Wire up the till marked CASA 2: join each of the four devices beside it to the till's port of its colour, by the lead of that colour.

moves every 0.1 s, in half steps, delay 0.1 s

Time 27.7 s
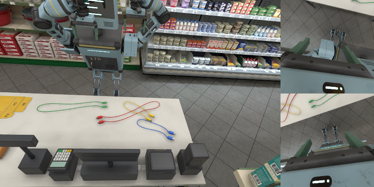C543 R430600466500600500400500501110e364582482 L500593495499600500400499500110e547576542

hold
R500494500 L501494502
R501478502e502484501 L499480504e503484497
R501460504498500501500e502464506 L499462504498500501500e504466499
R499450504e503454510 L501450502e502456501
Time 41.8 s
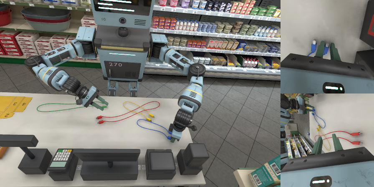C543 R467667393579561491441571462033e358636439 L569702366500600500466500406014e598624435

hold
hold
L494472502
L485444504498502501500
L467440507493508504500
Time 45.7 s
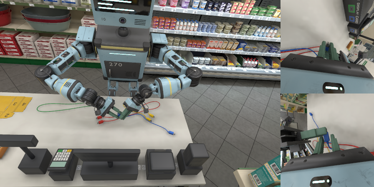C543 R489683391580560492443571460016e374645427 L488683386441571461441429462013e593628432

hold
hold
L501500502500500500521
hold
hold
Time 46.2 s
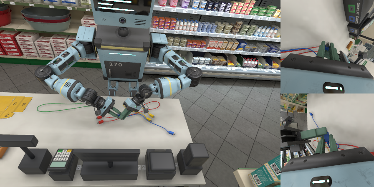C543 R489683391580560492443571460015e374645427 L488683386441571461440429462023e593628432

hold
L512490505500500500493
L530472517
R486500494497502505500 L537464521503504495503
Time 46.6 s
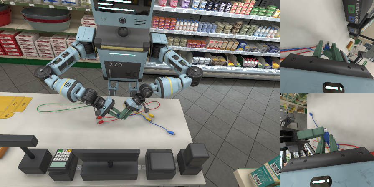C543 R489683391580560492442571460015e374645427 L490681387441571461440429462027e594628432

R459502480495508512500 L530472517508512485500
R433504467493514519500 L522482511512518478507
R415506455490518524500 L521488509513520473500e485448492
R410506453491520526500 L523488508513520473500
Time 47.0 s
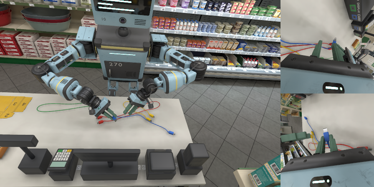C543 R478684386572567483433563462015e370642429 L497676390447580471429440464034e598619435

R410504453489520526500 L523488508513520473500
R408506453489520528500e471470516 L526488509513520471500
R408506453489520528500e477472515 L524488510513520471500
R405506452491520527500e481478514 L526488509510520470500
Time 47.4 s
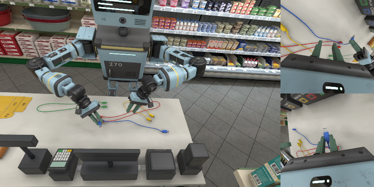C543 R458685376554578468417545468015e363636433 L502673392462591486413459471034e594612433

R408506453493520527500e484480511 L525488508508520471500
R410506454495520526500 L525490508506520471500
R410504453495520528500 L525488508506520469500
R408504453495518528500 L523488508506518469500e470470490
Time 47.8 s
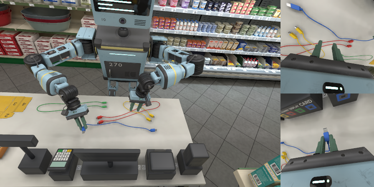C543 R438686365532584457405526480015e360631436 L508671394482598495403481484034e588606430

R408506453495518528500 L521492507505518474500e471470492
R417506457495518526500 L516494506503514481500e478480494
R432504465496514522500 L509496502501506489500
R454502476496510516500 L504500501501502496500
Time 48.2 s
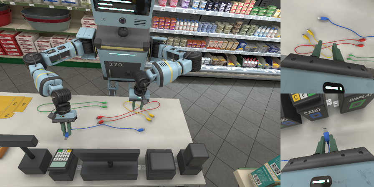C543 R419688355509587451400505492015e360629436 L512669395499600499400499495034e583601428

R478500488
L500500500
R500500500500500500500
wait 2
R535512490
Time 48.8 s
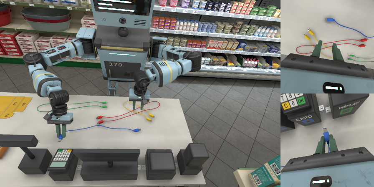C543 R415688353503587450400500495015e360629435 L512669395500600500400500495034e582600428

R564524478
R572528467e557510453
R557522465498500501500
R534512472
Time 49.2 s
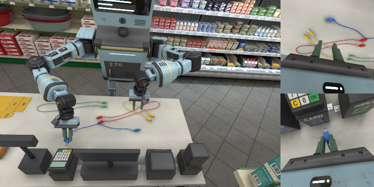C543 R425692349503587450400500495015e368631428 L512669395500600500400500495034e582600428

R512504482
R501500489
R498500494
hold
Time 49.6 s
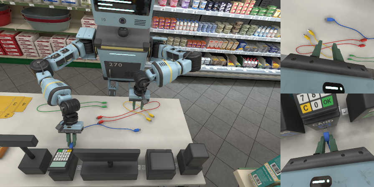C543 R430693344503586449400500495015e373632425 L512669395500600500400500495034e582600428

hold
hold
R499500498
R500498494
R501498489
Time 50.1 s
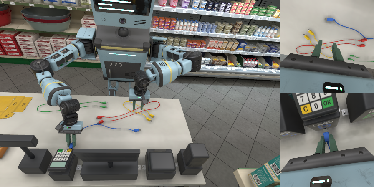C543 R430693344503586449400500495015e374632425 L512669395500600500400500495034e582600428

R502500485
R501500483
R501500483
R500500484
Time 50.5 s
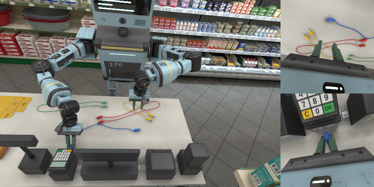C543 R430693341502586450400500495015e375632423 L512669395500600499400500495034e582600428

hold
hold
R502500477
R501500466
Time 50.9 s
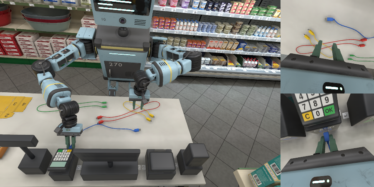C543 R430693341503587450400500495015e376633423 L512669395500600499400500495034e582600428

R502500468
R501500475
hold
hold
R501500489
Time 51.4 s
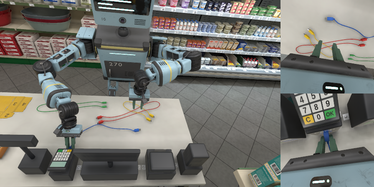C543 R430693339502587451400500495015e378633422 L512668396500600499400500495034e582600428

R500500500
R501500504
hold
hold
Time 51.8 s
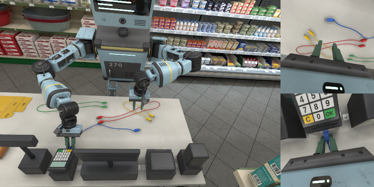C543 R430693339503586450400500495015e376633423 L512669395500600500400500495034e582600428

hold
R500500500
hold
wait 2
R501500502500500500519
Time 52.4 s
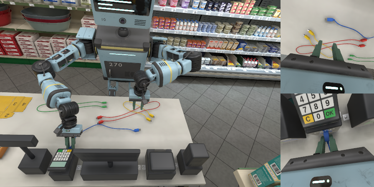C543 R430693339503586449400500495015e377633423 L512669395500600500400500495034e582600428

hold
hold
hold
R500498500 L500500500500498500500
R500480515 L501508496500484500500
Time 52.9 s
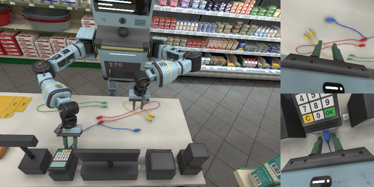C543 R430693339503586449400500495034e376633423 L512669395500600500400500495034e582600428

R503456534 L503516489500464500500
R515446554500500492500 L504522484500448500500
R529452567501500481500 L505526482500442500500
R544462575501500475500 L507528481500438500500e495506495
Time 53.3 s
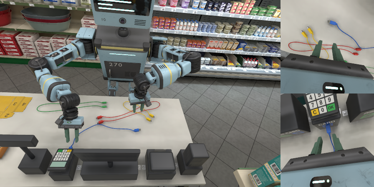C543 R432684348507586449400505495034e372630426 L513672392500600500406500466034e581602427

R554474580502500470500 L507526481501438502500e490502494
R561478585503500468500e470502525 L507526479501438502500
R561482585503500468500e472508525 L507528481500440500500
R561478583502498468500e475510524 L507526479500438500500
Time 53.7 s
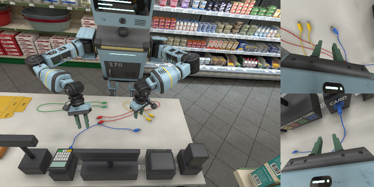C543 R444678366525583450404526495034e364630432 L514678388500600500431500427034e580603426

R559482585503498468500e481512520 L505528482500438500500
R561480583503500466500e484514517 L505526482500440500500
R561482583501500466500 L507528479500440500500
R561480583502500468500 L507526479500438500500
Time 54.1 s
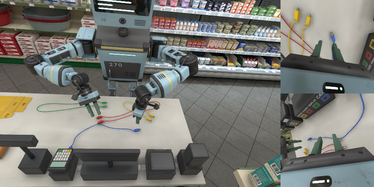C543 R457674385545575452413549496034e360633436 L516684384500600500471500404034e578605425

R561480583502500468500 L507526481500438500500
R552482573503498472500 L506524484500444500500
R541486559502498477500 L504520484500454500500e491502496
R527492536500500485500 L502512491500472500500e493500498
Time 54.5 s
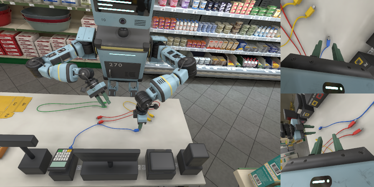C543 R469669402561564453426567496034e359639438 L517690380500600500514500401034e577608423

R513498515500500494500 L501506496500488500500
L502504499500496500500
hold
R500500500 L500498500
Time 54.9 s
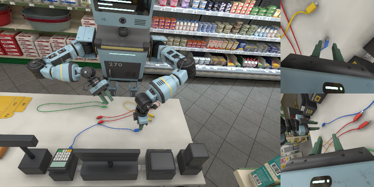C543 R472669405564561453429571496034e360641438 L517691379500600500524500403034e576609423

hold
L500500500
L502518499
L504540499
R500500500 L502548499
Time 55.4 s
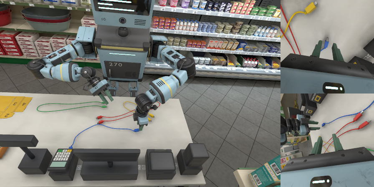C543 R472669405564561453429571496034e360641438 L517694379500600500524500403034e576609423

L501542498
L499528498
L500514500
L500504500
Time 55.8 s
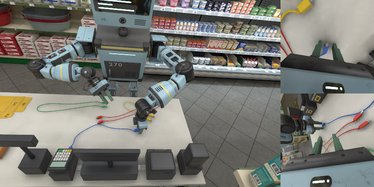C543 R472669405564561453429571496034e360641438 L518702379500600500524500403034e575615422

hold
hold
L500500500500500500466
hold
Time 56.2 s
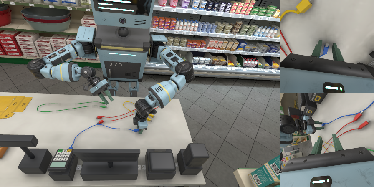C543 R472669405564561453429571496034e360641438 L518702379500600500524500403033e575615422

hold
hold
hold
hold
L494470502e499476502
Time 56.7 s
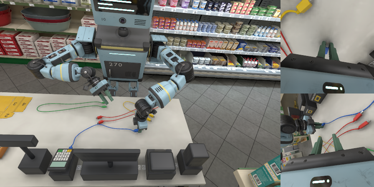C543 R472669405564561453429571496034e360641438 L518702379500600500524500403013e575615422

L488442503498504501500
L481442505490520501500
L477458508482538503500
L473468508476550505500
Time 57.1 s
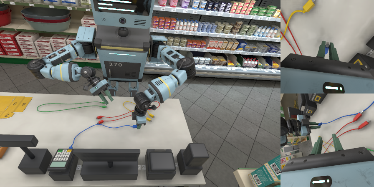C543 R472669405564561453429571496034e360641438 L515692380499600495513495401014e575609423

L471474508474558505500e518482512
L469480509472560506500e520484513
L465484510472560506500e515488510
L463484508472560506500
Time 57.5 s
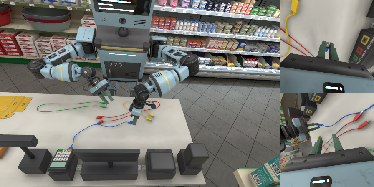C543 R472668405564561453429571496034e360641438 L508687382489597478471475407013e579605425

L463490510472558506500
L463492510477558515500
L461496511483560521500e535526513
L463496510486560525500e530526512
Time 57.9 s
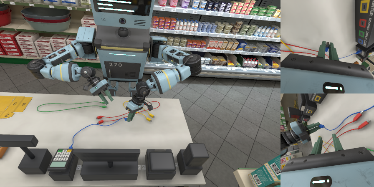C543 R471669405564561453429571496034e360641438 L500684384469590470438456435013e584606428

R503504497 L463498510486560525500
R517518487 L465500508486558525500
R533530476 L467500507486556523500e520574505
R539538470 L471502506487550520500e514582504
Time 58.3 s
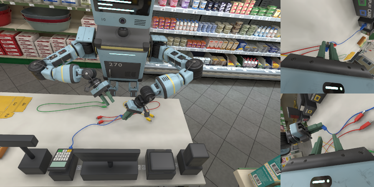C543 R474671403564561453429571496034e361642437 L492684386441579481427439471013e590614430

R538538471 L475504507490544517500e505570503
R526526480 L483502507493530512500e498544501
R512512490 L491502505495516505500
hold
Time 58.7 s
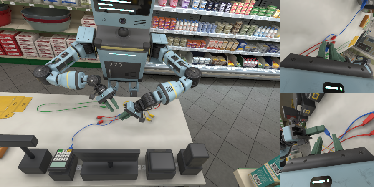C543 R481678398564561453429571496034e369648432 L487684388429571495430429495013e591628430

hold
hold
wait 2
R503506497491488498500
R509512493481476499500
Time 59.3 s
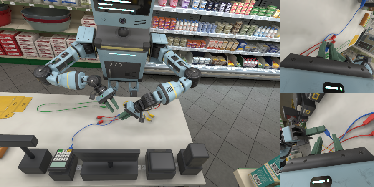C543 R481678398564561454429571495034e369648432 L487684388429571495429429496013e591629430

R508516492477472498500e486496508
R510514491477472498500
R510512493479472498500
R512514492479472498500
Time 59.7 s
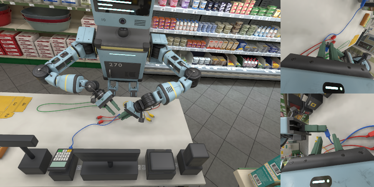C543 R483681396574552459434569469034e367648433 L487684388430571495429429496013e591629430

R521518488485482498500
R529520486494492500500
R522516490
R511508495
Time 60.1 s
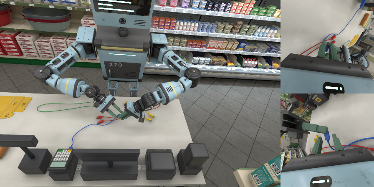C543 R488685394580548463439566455034e369648432 L487684388430571495429429496013e591629430

hold
hold
R500500500500500500466
R500500500
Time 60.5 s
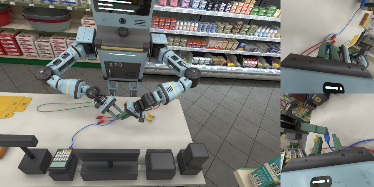C543 R489685394579548463439566455033e371649431 L487684388430571495429429496013e591629430

hold
hold
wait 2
L500500500500500500521
hold
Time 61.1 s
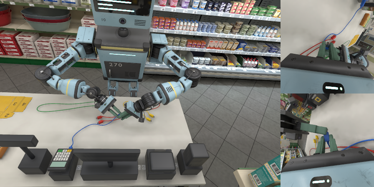C543 R489685393579548463439566455015e371649431 L487684388429571495429429496013e591629430

hold
hold
hold
hold
L511490501500500500493
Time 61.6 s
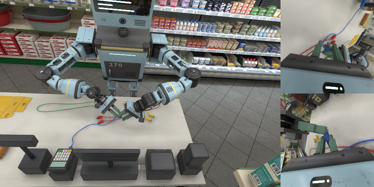C543 R489685394579548463439566455015e371649431 L487684388430571495429429496034e591629430

L532472503
R492500492501504504500 L541464505500500494500
R478500479505512511500 L538472508503500481506
R464500468509518518500 L531480508502500470507e493444496
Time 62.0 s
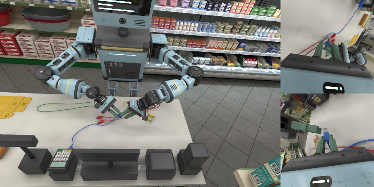C543 R488685393579549462438565456015e370649431 L492680388431572495428431496027e595626433

R459500464510520522500 L527484507503500466500e483442490
R458502462511522524500 L529486506504502463500e478446489
R460502461511522526500 L531488508504500463500e476450490
R460500461511522524500 L531486508502500464500e477454492
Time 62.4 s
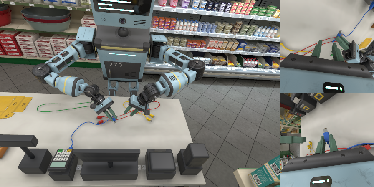C543 R480686385564563456423557471015e371642429 L499676390450587497413450495034e593615431

R459502464511524524500 L534488509502500464500e475456492
R456500460509522524500e516466483 L531486508502500464500e471456492
R453502459508518527500 L531488508504500463500e471462492
R449502452504512530500 L529486508503500466500e468464490
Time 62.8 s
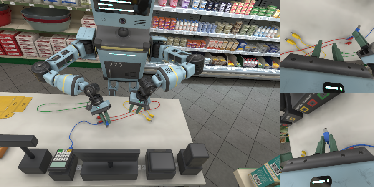C543 R471686377543577452410543489015e374635425 L506673392475597498403475494034e587605430

R444504449503506532500 L527490509503500468500e469470492
R439500444499502534500 L520488505502500477500e476476494
R436504443499500534500 L511496503501500487500e487488499
R444506449498500532500 Le496496499
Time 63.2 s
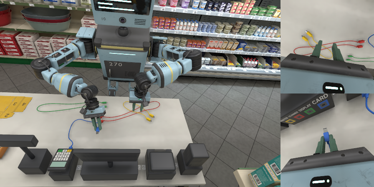C543 R459686365521585451402521495015e377628422 L512670393498600500400498494034e581598428

R453502457499500525500
R469494469497500518500
R484502486499500511500 L500502500
hold
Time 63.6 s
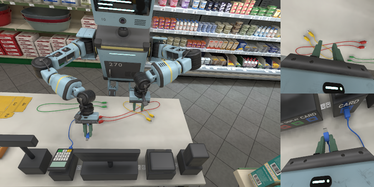C543 R448687356504587450400502494015e380626421 L513670393500600500400500494034e581598428

hold
hold
hold
R528514490
R556528478502502499500
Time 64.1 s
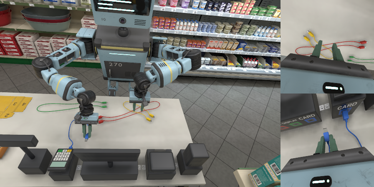C543 R448687355503587450400500494015e380626420 L513670393500600500400500494034e581598428

R562530468
R550522465
R528512473
R509504481
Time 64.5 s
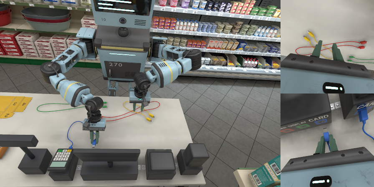C543 R459693349502587451400500495015e393630415 L513670393500600500400500494034e581598428

R501500487
R500500494e503492497
hold
hold
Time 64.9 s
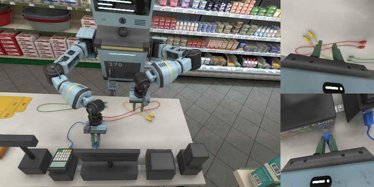C543 R460694346502587451400500495015e396630414 L513670393500600500400500494034e581598428

hold
hold
R499500496
R500498492
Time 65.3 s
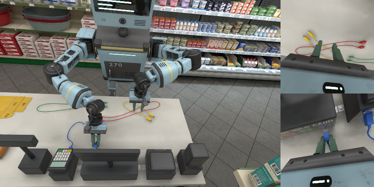C543 R460693346502587451400500495015e396630414 L513670393500600500400500494034e581598428

R501498489
R501500487
R502502485
R501500483
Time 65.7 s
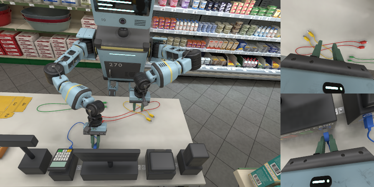C543 R461693344502587451400500495015e397630414 L513670393500600500400500494034e581598428

R501498487
hold
hold
R500500479
